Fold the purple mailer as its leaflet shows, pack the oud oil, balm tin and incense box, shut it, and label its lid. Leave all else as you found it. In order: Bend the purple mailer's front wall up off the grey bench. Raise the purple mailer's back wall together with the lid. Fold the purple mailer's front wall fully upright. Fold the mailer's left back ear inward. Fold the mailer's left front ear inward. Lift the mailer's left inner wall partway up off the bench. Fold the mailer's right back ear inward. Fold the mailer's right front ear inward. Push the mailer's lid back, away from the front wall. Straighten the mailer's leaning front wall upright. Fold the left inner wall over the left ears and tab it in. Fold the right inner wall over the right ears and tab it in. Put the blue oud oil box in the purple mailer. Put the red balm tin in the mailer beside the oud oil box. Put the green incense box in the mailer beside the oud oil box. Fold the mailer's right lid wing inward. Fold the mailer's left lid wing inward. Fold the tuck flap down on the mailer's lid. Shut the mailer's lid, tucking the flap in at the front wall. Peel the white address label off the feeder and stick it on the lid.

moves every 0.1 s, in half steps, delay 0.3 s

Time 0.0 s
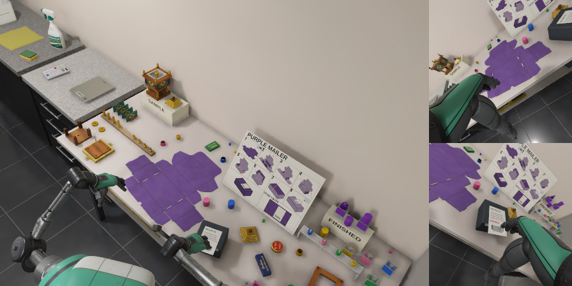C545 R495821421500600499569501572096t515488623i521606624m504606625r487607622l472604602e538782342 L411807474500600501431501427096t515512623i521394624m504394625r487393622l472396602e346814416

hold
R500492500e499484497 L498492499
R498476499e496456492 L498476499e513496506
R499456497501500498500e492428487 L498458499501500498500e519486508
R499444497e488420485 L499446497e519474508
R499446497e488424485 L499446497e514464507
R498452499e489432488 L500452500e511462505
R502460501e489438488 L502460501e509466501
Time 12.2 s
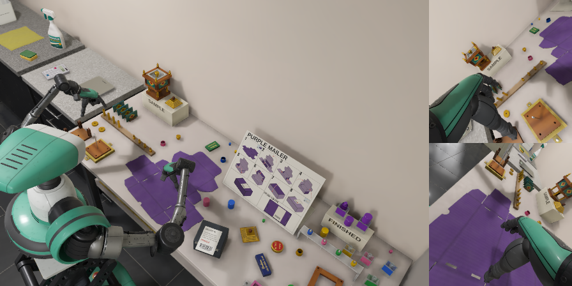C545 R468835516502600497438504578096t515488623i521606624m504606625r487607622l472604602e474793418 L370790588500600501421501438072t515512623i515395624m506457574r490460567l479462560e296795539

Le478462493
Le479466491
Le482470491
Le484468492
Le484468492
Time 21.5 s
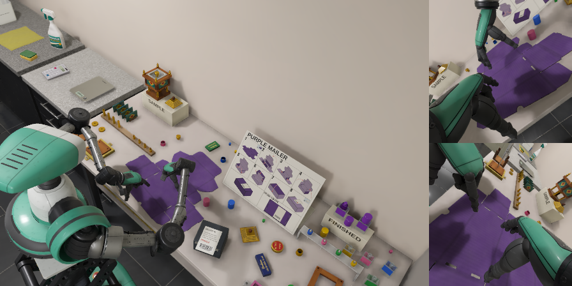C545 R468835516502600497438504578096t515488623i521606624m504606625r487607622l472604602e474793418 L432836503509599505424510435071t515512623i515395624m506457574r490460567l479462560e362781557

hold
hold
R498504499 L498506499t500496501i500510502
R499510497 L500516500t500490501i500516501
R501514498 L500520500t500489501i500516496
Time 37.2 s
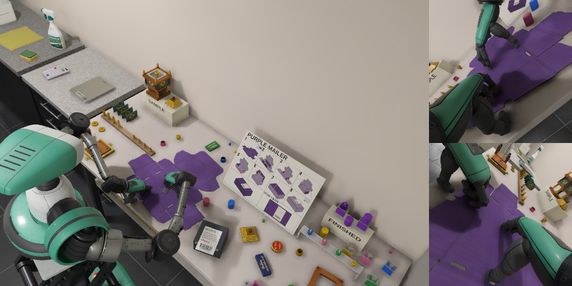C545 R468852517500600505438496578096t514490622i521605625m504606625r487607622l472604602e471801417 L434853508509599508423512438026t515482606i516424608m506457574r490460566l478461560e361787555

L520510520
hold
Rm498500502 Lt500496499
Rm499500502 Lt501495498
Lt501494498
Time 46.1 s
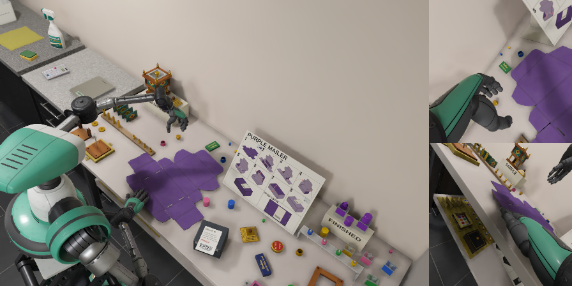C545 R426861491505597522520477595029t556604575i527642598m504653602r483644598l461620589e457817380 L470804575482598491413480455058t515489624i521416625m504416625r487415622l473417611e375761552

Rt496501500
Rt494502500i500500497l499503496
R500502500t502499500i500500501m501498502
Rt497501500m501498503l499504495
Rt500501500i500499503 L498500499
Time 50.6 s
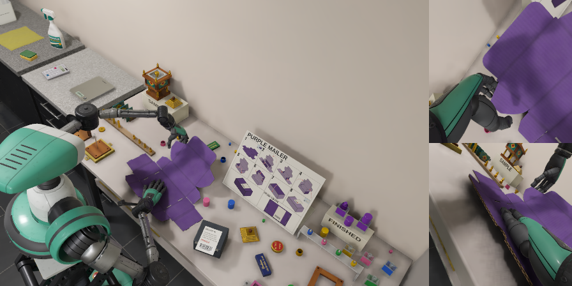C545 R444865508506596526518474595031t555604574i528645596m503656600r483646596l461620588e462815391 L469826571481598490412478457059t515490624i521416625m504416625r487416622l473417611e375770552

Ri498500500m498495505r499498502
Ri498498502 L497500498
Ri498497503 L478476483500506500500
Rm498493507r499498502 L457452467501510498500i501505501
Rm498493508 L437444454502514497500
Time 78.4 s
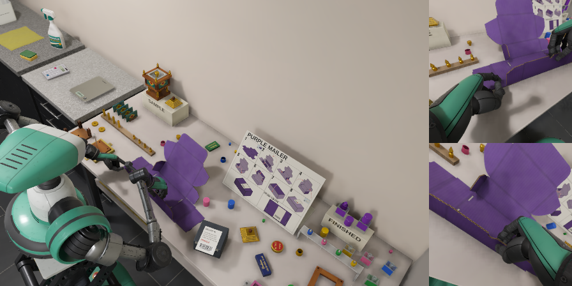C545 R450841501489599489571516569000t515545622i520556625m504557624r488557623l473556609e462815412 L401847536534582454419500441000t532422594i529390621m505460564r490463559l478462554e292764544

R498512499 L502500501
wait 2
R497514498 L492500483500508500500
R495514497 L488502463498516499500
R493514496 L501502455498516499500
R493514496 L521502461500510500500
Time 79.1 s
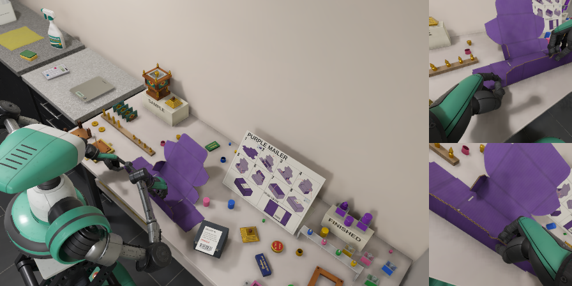C545 R450841501489599489571515569000t515545622i519557625m504557624r488557623l472556610e462815412 L401847536534582454419500441000t532422594i529390621m505460564r490463559l478462554e292764544

L531504482500506500500
R497516498 L532506509500506500500
L535506528500510500500
L537504534500518500500
L545504534500526500500
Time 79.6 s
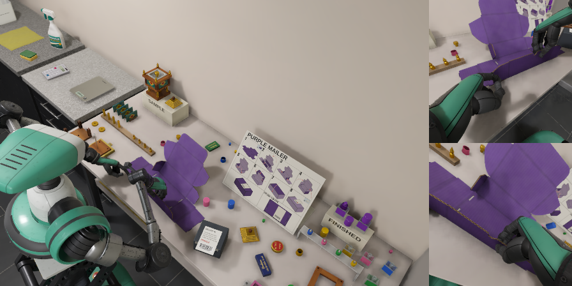C545 R449841501490599489571515569000t515545622i519557625m504557624r488557623l472556609e462815411 L402847527529582450413500450000t532422594i529390621m505460564r490463559l478462554e295766546

L550502530500534500500
L547498519500534500500
L538496508500528500500i500496499e543526519
L532498502500524500500e539518516
Rt506527485i501478489r500497498l501500500 L531498501501524498500i501494498
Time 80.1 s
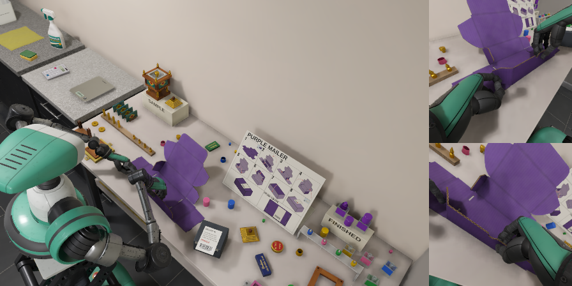C545 R449841501490599489571515569000t515545622i519557625m504557623r488557623l472556609e462815411 L412848535519582446406500467000t532422594i529393622m505460564r490463559l478462554e303775551

L526496500503530499500
L524494499504536501500i501497498
Rt506527485i500479490r500496499 L523492501507538500500
L522492500507538500500
L520492499508536498500i501499500
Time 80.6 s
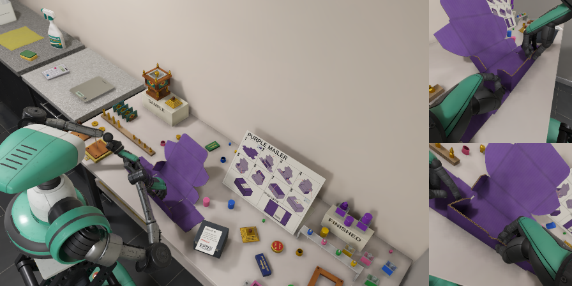C545 R449841501490599489571515569000t515544622i519556625m504557623r487557622l473556609e462815411 L420848535505582443400500491000t532422594i528389621m505460564r490463559l478462554e314781555

Ri497481491 L516492498509532497500
L513492499509530497500
R494514501499500502500i495483492r500498499 L513492499509530497500i501501500
Ri491486494m500497499 L514492497509530497500
Ri493484493 L512494496508528498500i501501501
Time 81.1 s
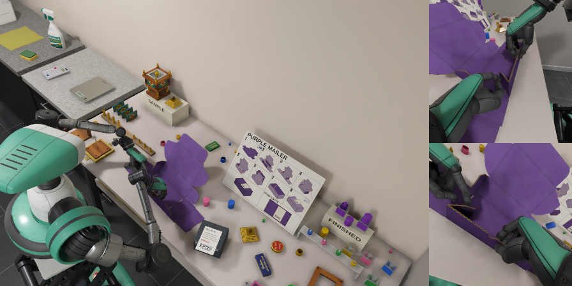C545 R449841501490599489571515568000t517544622i525556625m504557623r487556622l473556609e462815411 L424845535488586450403500523000t532422594i529388620m505460564r490463559l478462554e326785558

Ri496481491m500496498r501496499 L511494495508528496500
Ri498479490r501495498 L509494494508530496500
L507494493508530496500i501499500e529496503
L507494493507530493500i501499499
Ri502478489 L507494493507528493500
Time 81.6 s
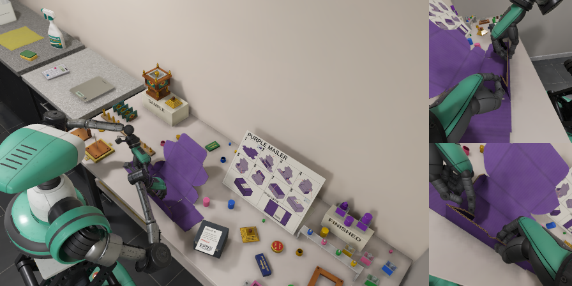C545 R449841501490599490571515568000t517545622i523557625m504557624r487557623l473556609e462815411 L427844535479590462412500548000t532422594i529389621m505460564r490463559l478462554e335787558

L508494491506528494500i501499499
L506496492505520496500i502500500
L502498494
Rt504527485i500480490l500499499 L497502501498496503500i504498499
L497504505494484506500
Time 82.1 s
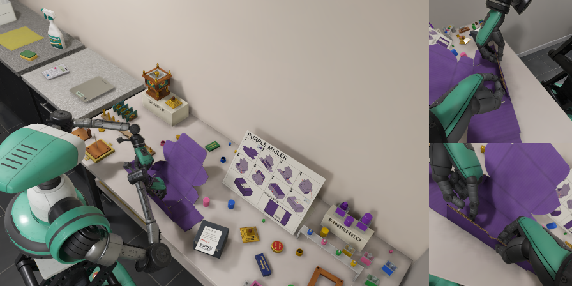C545 R448841501489599490571515569000t516544622i520556624m504557623r487557622l473556609e462816411 L428842534476593474427500568000t532422594i527390622m505460564r490463559l478462554e342787559

L496506509491476506500i505498499
Ri501479490 L495506511491474506500
R502514497 L495506511491474506500
L497506512493474507500
Ri497481491m500495498l499499500 L492508516488472507500
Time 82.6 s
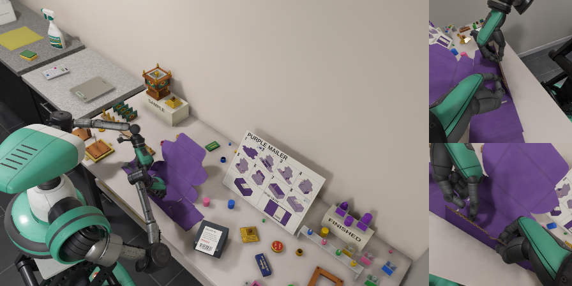C545 R448841501489599490571515569000t515544622i518556624m504557623r487557622l472556609e462816411 L428842534476593471423500564000t532422594i530390621m505460564r490463559l478462554e341787559

L484510521483468508500i499501500
L478512522480466508500
Ri493484492 L477514521482466510500i499501500
L473508518487468506500i499500500
Rt502528485i494482491 L470502516493472503500
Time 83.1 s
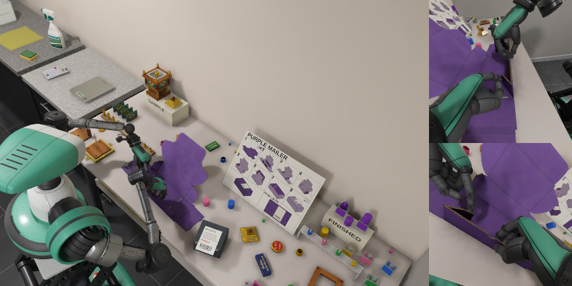C545 R449841501489599490571515568000t518544622i527555624m504557623r487556622l472556609e462816411 L426844537480587456409501542000t532422594i531389621m505460564r490463559l478462554e334787558

Ri497480490r501495498l501500500 L467498514499476502500
L464498515500478500500
L467496524502494494500
L471494536504516486500e487486498
L476492547506530480500
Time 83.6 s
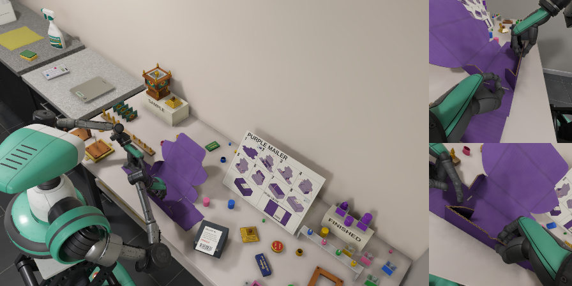C545 R448841501489599490571515569000t516544622i521556624m503557623r487557622l472556609e462816411 L419845541490582443401500517000t532422594i529390621m505460564r490463559l478462554e322785557

L475492548507534478500
L475496546506536480500
L474494547506534480500
L465502556506534480500
L450510568508534481500
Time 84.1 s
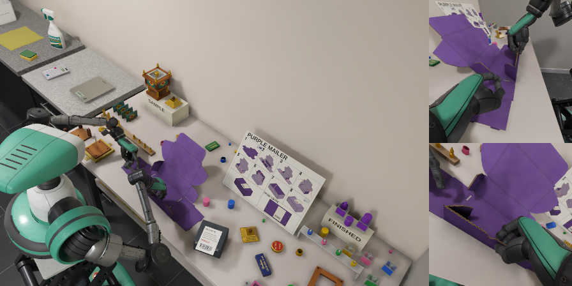C545 R449841501489599490571515568000t517544622i525555624m503557623r487556622l473556609e462815411 L411844550494585447405511529000t532422594i529390621m505460564r490463559l478462554e318782556

L444516574508534481500
Rt502528485i495480490l502499500 L444516574508532481500
L463512550504524486500
L485506523
hold
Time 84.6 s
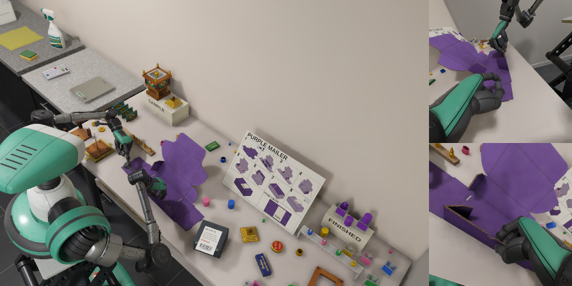C545 R449841501490599490571515568000t517544622i525555624m503557623r487557622l473556609e462815411 L400845565495589455421524557000t532422594i529390621m505460564r490463559l478462554e322785557

Ri499479489m501495497l499500500
hold
hold
hold
L504500501
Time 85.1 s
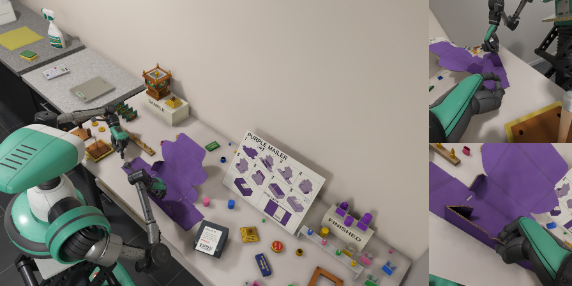C545 R448841501489599490571515569000t516544622i521556624m503557623r487557622l474556609e462815411 L395846572496590457429528565000t532422594i529390621m505460564r490463559l478462554e325787557

hold
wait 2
R506494502497502508500 L502510501500508500500
R511474502497502515500 L502520501500518500500
R516462505498500518500 L503524499500522500500
R514462507496500517500 L500524500500522500500
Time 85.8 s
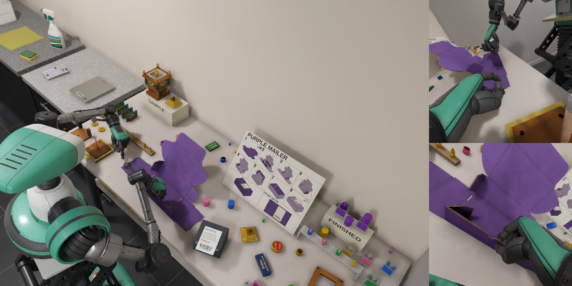C545 R448841501489599490571515569000t516544622i520556624m504557623r487557622l473556609e462815411 L395846572496590457429528565000t532422594i529390621m505460564r490463559l478462554e325787557

R513470506496500514500 L498522499500522500500
R508480506497502512500 L498522499500522500500
R505490503
hold
L500500500
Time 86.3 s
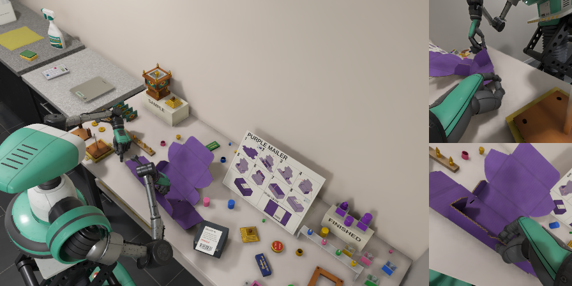C545 R451834502476596487569526568000t516545622i520557625m504557623r487556622l473556609e463813414 L395852572489590458442528576000t532422594i529390621m505460564r490463559l478462554e335791557

R501500498
hold
Rt502526486i500476489r501497499l500499499 L523502498500506500500e531496501
R500500500 L560504496502516501500e585502494
L572502492503518499500
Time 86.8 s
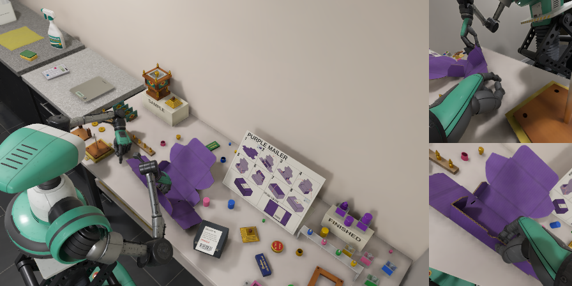C545 R452833503474595486568529567000t516545621i520557625m504557623r487555622l473556609e463813415 L395854572486590459446528579000t532422594i529390621m505460564r490463559l478462554e338792557

R499502497501498498500 L548502489
R493510496502498494500 L515502491i499500500
R484520495503498488500 L501500496500500500500i499499500
R482528495504498483500i500476488m500495498r500498500 L498498499
R483534493504498483500 L501496498
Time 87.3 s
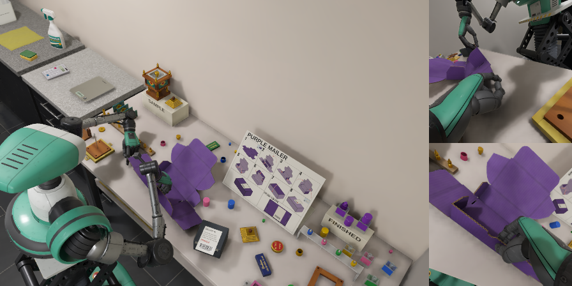C545 R452833502474596487568528567000t516545622i520558625m504557623r488555622l473555608e463813415 L406854571482590461454527584000t532422594i529391621m505460564r490463559l478462554e353793555

R487534494503500485500 Li500499500
R491530496502500489500r501500500 L503494499
R494522498
L500496500i500499499
Li500498499
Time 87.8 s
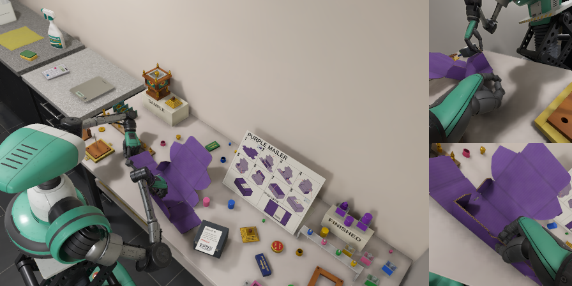C545 R449839501486598489570518569000t516545622i520558625m503557623r488555622l473555608e462815411 L406854570483590461454527584000t532422594i529391622m505460564r490463559l478462554e352793555

Li500498499
hold
hold
hold
L500500500
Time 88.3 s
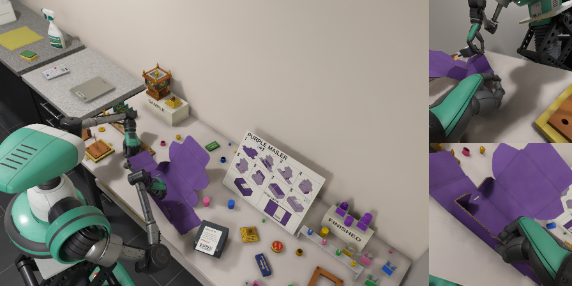C545 R449841501490599491571514569000t515545622i519557625m503557623r488555623l473555608e461816411 L406853570483590461454527584000t532422594i529390621m505460564r490463559l478462554e352792556

L498498499
Li501500500
L500500500i501500500
hold
hold
R498510499
R498512499i500475487m501496498r499499500
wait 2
Rr500502500 L503492502500488500500
L506484502500474500500
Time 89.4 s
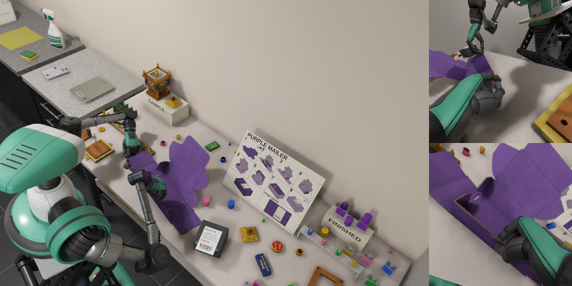C545 R449841501490599491571514569000t516545622i520557625m504557623r488555623l473555608e461816411 L406853570483590461454527584000t532422594i529390621m505460564r490463559l478462554e352792556

Rt503525487i499477489m500498500r500497498 L506478502500466500500i499499499
Rr501493497 L508476498498468499500
L516468487498480496500
Rt502526486i499476488m500497498r500498499 L528460473498490492500
L535454465498494484500i499500500
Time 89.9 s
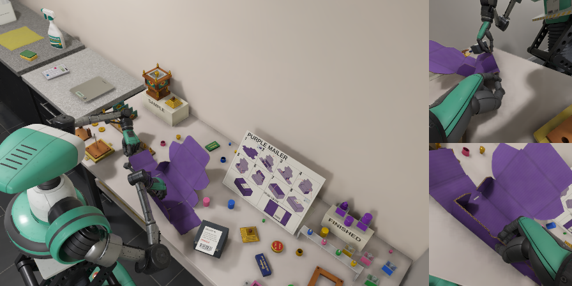C545 R449841501490599491571514569000t516545622i521557625m504557623r487555622l473555608e461816411 L407850570490591459440527575000t532422594i529391621m505460564r490463559l478462554e344792557

L533456464497496479500
R498514499497500501500 L538458460503498478500i500501500e472484503
L544458455509500482500
L551464448515500484500i501498500
L554472444515500484500
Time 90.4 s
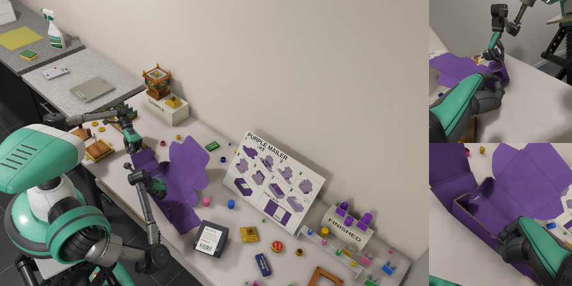C545 R449841501490599491571514569000t516545622i520557625m504556623r487554621l473555608e461816411 L415840563504590457438536570000t532422594i528391621m505460564r490463559l478462554e334789557

L551486445515500484500
L545496453515500484500i500498499
L529500471509500489500
L508500496
L482502527i499496499
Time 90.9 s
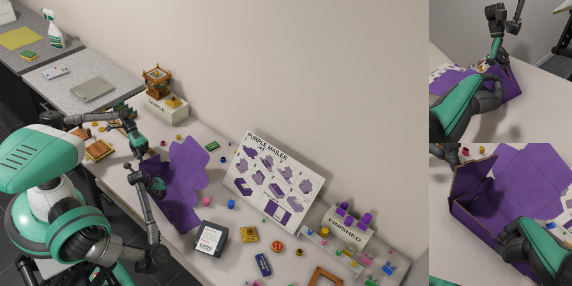C545 R449841501490599491571513569000t516545622i520557625m504557623r487554621l473555608e461816411 L428833549517594470443534575000t532422594i529391622m505460564r490463559l478462554e331787558

L462506554i499495499
Rr500499500 L456512560i499497499
L461516551i500498499
L467520543e491494499
L465512542500498500500e487490501
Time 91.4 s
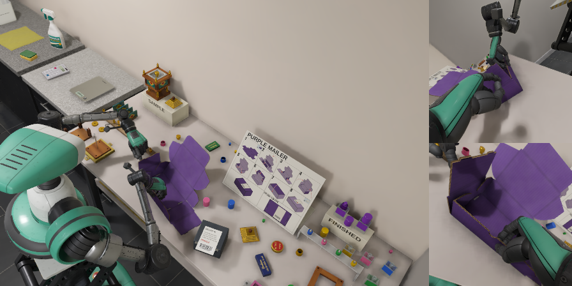C545 R449841501490599491571513569000t516545622i520557625m504557623r487554621l473555608e461816411 L425833554520594472444534576000t532422594i529389621m505460564r490463559l478462554e329787558

L460476543498484499500i500501500
L454440537497472498500i500502501
R498512499t504527485i500482492m501496498r501497498 L471428519502474504500
L492442497511482512500
L509450487517488518500
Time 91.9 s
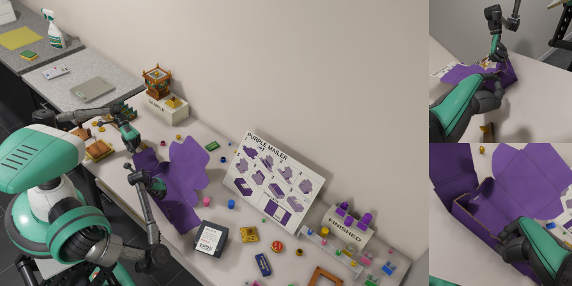C545 R449841501490599491571514569000t516545622i520557625m504556623r487554622l473555608e461816411 L415832565523594473439535571000t532422594i528389621m505460564r490463559l478462554e323784557

L509452487517490521500
L506452487517490521500
L505456489517490518500
L504472493509494511500
Rt501527485i495480491
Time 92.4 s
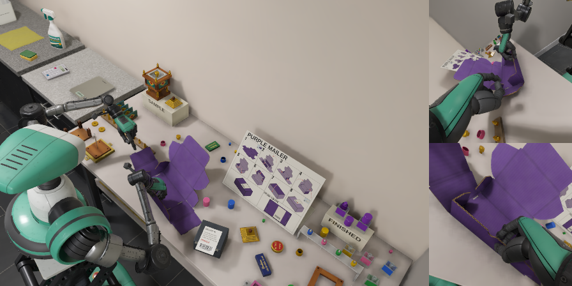C545 R449841501490599491572514569000t518545622i524557625m505556623r488554621l473555608e461816411 L413818564514598487426519564000t532422594i528390621m505460564r490463559l478462554e314776556

hold
R497514501 L501502503500500500500
hold
hold
hold
